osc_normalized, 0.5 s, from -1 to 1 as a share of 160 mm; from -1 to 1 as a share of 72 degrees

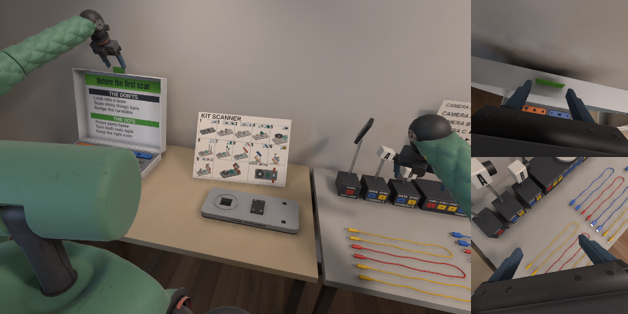R 654 -711 254, 32 -35 -88, -53 -84 14, 110. L 989 528 420, 50 1 -86, 1 -100 0, 68. Base. Camera -105 -267 679, 85 16 -50, 21 -98 6

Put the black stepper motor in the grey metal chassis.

[-0.003, 0.000, 0.002, 0.000, 0.000, 0.000, -1.00, -0.412, -0.205, -0.139, 0.000, 0.080, 0.000, -0.23, 0.000, 0.000, 0.000]
